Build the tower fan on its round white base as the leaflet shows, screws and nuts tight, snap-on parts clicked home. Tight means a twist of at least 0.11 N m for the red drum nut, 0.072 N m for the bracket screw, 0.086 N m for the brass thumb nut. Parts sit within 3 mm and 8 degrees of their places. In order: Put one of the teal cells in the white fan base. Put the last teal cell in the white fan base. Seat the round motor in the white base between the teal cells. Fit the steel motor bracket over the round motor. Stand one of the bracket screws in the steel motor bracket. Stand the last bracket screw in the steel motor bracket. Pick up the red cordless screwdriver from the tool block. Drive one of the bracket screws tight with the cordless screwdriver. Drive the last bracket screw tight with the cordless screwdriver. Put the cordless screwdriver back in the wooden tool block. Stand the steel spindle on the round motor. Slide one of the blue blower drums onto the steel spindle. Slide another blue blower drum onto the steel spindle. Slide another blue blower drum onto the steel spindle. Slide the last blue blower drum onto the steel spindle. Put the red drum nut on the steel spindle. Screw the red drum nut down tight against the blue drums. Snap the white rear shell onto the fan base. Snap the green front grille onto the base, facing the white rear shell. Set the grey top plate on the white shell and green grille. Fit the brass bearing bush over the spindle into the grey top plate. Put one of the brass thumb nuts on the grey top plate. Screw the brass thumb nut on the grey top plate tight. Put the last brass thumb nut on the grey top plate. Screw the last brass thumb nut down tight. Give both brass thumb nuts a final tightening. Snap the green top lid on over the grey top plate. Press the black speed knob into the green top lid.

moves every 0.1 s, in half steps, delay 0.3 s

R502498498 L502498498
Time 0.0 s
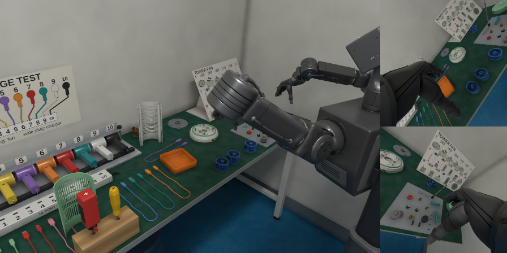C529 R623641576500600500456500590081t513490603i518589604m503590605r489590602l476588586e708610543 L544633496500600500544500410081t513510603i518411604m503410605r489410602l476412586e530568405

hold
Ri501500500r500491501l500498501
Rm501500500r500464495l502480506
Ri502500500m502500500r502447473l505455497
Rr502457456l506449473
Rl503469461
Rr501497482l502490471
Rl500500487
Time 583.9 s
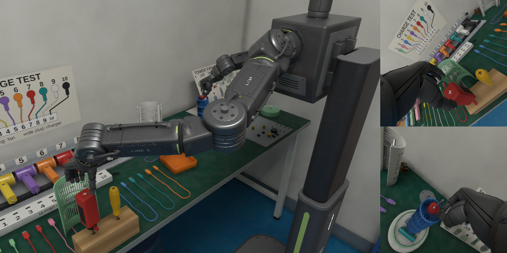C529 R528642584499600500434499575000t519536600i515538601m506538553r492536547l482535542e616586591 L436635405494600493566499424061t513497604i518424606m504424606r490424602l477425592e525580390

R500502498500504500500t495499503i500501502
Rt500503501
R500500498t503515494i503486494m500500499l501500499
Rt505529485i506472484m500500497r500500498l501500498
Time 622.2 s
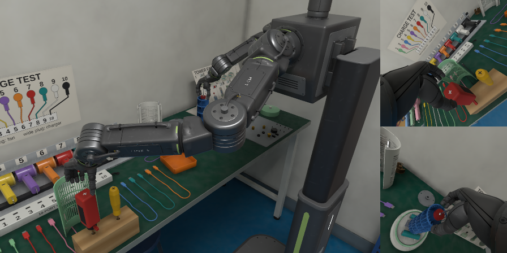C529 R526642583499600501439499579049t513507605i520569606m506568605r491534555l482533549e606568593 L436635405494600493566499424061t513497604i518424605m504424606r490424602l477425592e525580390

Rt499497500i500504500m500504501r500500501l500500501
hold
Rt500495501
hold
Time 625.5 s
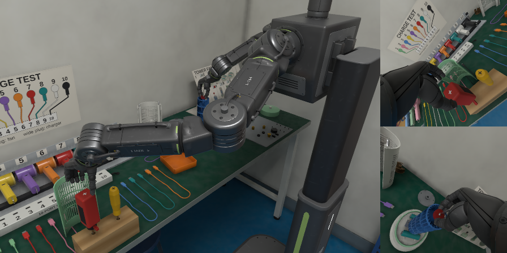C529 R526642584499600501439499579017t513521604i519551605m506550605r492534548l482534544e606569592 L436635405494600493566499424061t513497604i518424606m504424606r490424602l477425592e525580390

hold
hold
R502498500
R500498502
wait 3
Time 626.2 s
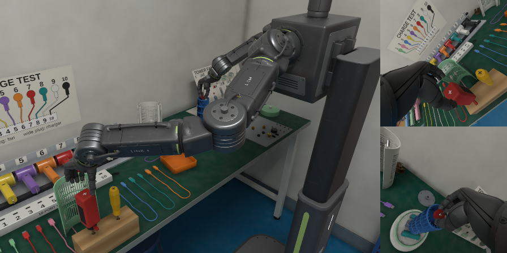C529 R526642583499600501439499579017t513521604i519551605m505550605r492534548l482534543e606569592 L436635405494600493566499424061t513497604i518424606m504424606r490424602l477425592e525580390

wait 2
R502498500500504500500
R502498500500508500500
R504498500500510500500
R504498500500512500500
R504498500500512500500
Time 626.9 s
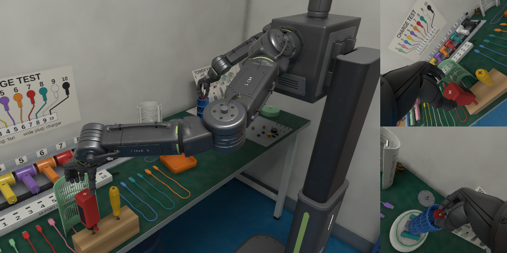C529 R525642584499600501439499579017t513521604i519551605m505550605r492534548l482534543e605569592 L436635405494600493566499424061t513497604i518424605m504424606r490424602l477425592e525580390

R502500500500512500500
R504500500500512500500
R504498500500512500500
hold
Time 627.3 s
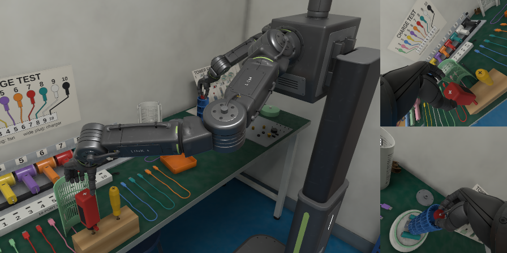C529 R525642584499600501443499582017t512521604i519551605m505550605r492534548l482534543e605569592 L436635405494600493566499424061t513497604i518424606m504424606r490424602l477425592e525580390

hold
hold
hold
hold
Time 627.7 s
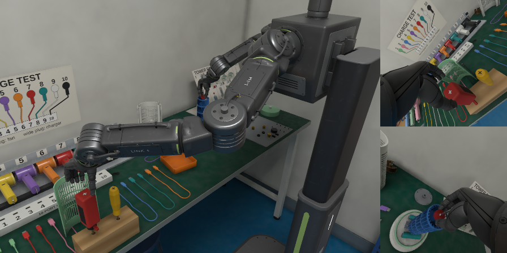C529 R525642584499600501449499586017t510521604i519551605m505550605r492534548l482534543e604570591 L436635405494600493566499424061t513497604i518424605m504424606r490424602l477425592e525580390

R502498498500504500500e492492497
R502498500500508500500e485486494
R502498500500512500500e483482494
R504498500500512500500t506524491m499486493r500501499l500501499
R504498500500514500500e481488492
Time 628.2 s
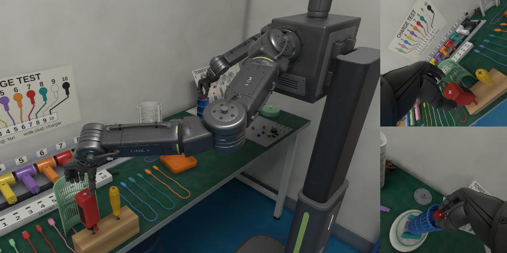C529 R525642584499600501450499587017t510521604i519551605m505550605r492534548l482534543e603570591 L436635405494600493566499424061t513497604i518424605m504424606r490424602l477425592e525580390

R504498500500512500500e481484492
R504498500500512500500
Re481484492
R504498500500506500500
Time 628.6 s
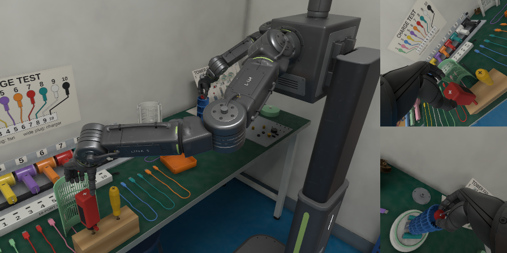C529 R525642584499600501456499590016t510522604i519551605m502550605r492535547l482535543e601568590 L436635405494600493566499424061t513497604i518424605m504424606r490424602l477425592e525580390

hold
hold
hold
hold
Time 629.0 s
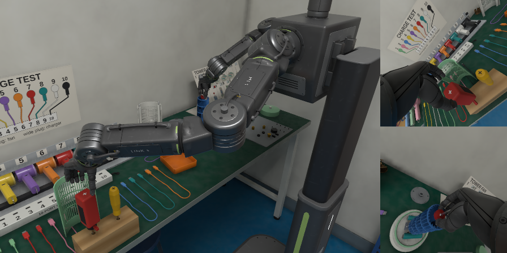C529 R525642584499600501460499592016t510522604i519551605m502549605r492535547l482535542e599565589 L436635405494600493566499424061t513497604i518424606m504424606r490424602l477425592e525580390

R504498500500504500500
R504498500500508500500e485492492
R504498500500512500500e481490490
R502498500500512500500e481484490
R502498500500510500500
R504498500500508500500e481486490
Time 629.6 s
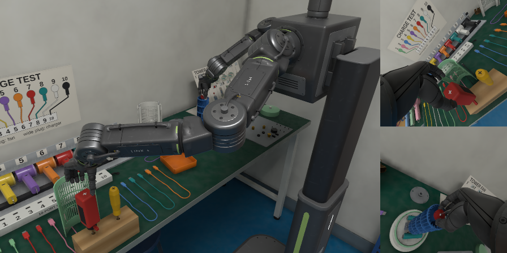C529 R526642584500600501462499592016t511522604i519551605m502549605r492535547l482535542e598565589 L436635405494600493566499424061t513497604i518424606m504424606r490424602l477425592e525580390

Rt507524492i498486495r499501500
hold
hold
hold
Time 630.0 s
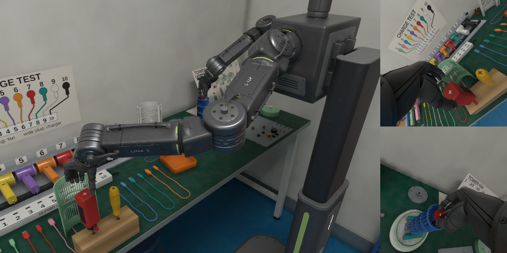C529 R525642584500600501467499595016t510522604i520551605m502549605r492535547l482535542e595562588 L436635405494600493566499424061t513497604i518424606m504424606r490424602l477425592e525580390

hold
R502498500500506502500
R502498500500510502500
R502498500500512500500
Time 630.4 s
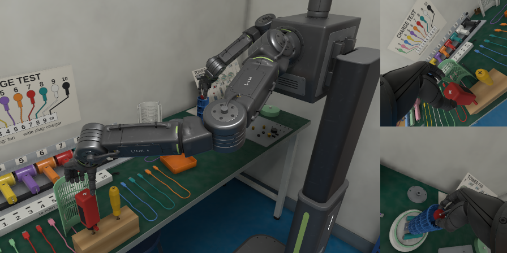C529 R526642584500600501468499595015t511522604i520551605m502548605r491536547l482535542e595561587 L436635405494600493566499424061t513497604i518424605m504424606r490424602l477425592e525580390

R504498498500512500500
Ri497485494
hold
hold
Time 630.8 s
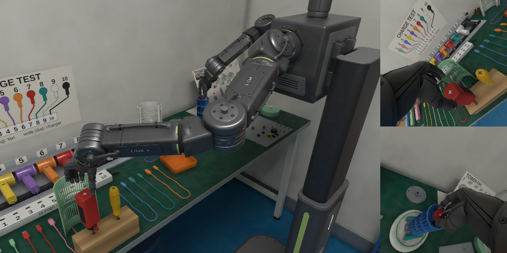C529 R526642584499600501473499596015t511522604i520551605m502548605r491536547l482535542e594562587 L436635405494600493566499424061t513497604i518424605m504424606r490424602l477425592e525580390

hold
hold
hold
hold
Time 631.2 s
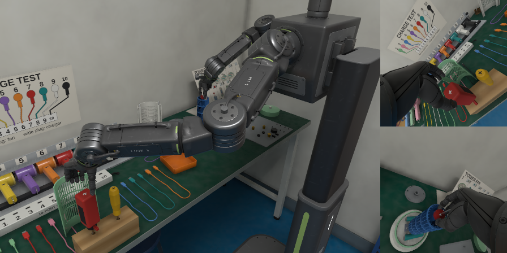C529 R526642584499600501475499597015t511522604i521551605m502548605r491536547l482535542e594562587 L436635405494600493566499424061t513497604i518424605m504424606r490424602l477425592e525580390

hold
Ri496484493
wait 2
Rt504513497i499492497m502494497
R502498500t500501500i502500500m500501500
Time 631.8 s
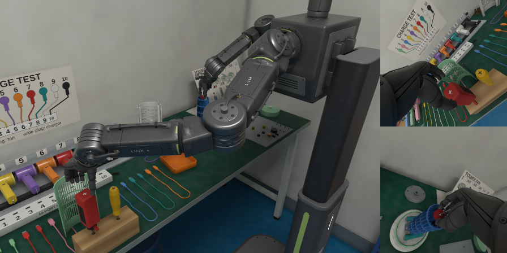C529 R526642584499600501475499597015t511522604i520551605m502548605r491536547l482535542e594562587 L436635405494600493566499424061t513497604i518424605m504424606r490424602l477425592e525580390

Rt499500500i501501500m499502500
Rt500499500i501501500m499502500
Rt500499500i500502500m499502500
Rt501498499i500502500m500503500
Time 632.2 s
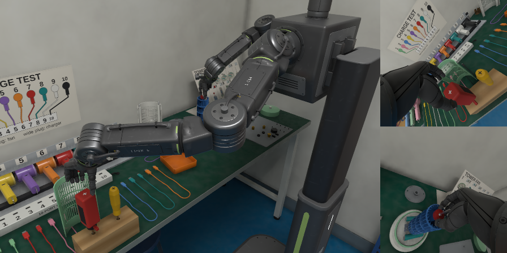C529 R526642584499600501475499597018t511520604i520552606m502549605r491536547l482535542e594562587 L436635405494600493566499424061t513497604i518424605m504424606r490424602l477425592e525580390

Rt501493500i500509500m500512501r500498502l500499503
R504500500t502491500i500511500m501514501r501498503
Rt501495500m502511500r500499505l501498505
Rt501499501m503505500l500500503
Rm503502500r500500502l500500503
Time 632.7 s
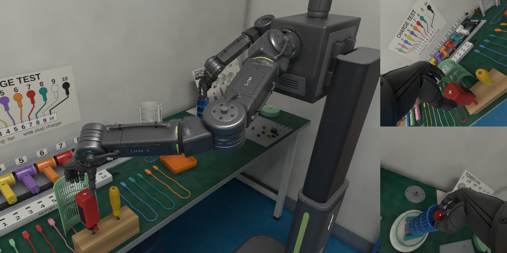C529 R525642584499600501476499597030t511515604i520559606m501557605r491535548l482534544e594562586 L436635405494600493566499424061t513497604i518424606m504424606r490424602l477425592e525580390

Rt501501500r500500502
hold
Rt500501500r500500502
Rl501500501
hold
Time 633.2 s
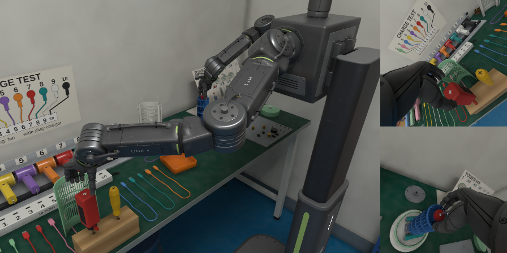C529 R526642584499600501476499597041t512512605i520565606m505565605r491534552l481534548e594562586 L436635405494600493566499424061t513497604i518424606m504424606r490424602l477425592e525580390

Rr500500501
Rl500499501
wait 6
Rt500506500i500494500m500495500
hold
Ri500494500m500495500
Rt500505500i500493500m500494500
Rt500505500i500494500m500495500
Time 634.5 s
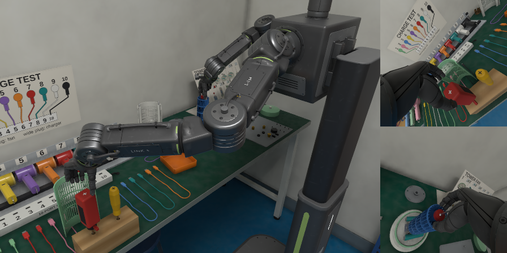C529 R526642584499600501476499597035t513515605i520562606m505563606r492534555l482533550e594562587 L436635405494600493566499424061t513497604i518424605m504424606r490424602l477425592e525580390

Rt500505500i500493500m500494500
Rt500500499i500493500m500494500
Ri500497500m500494500
Ri499499499m500494499
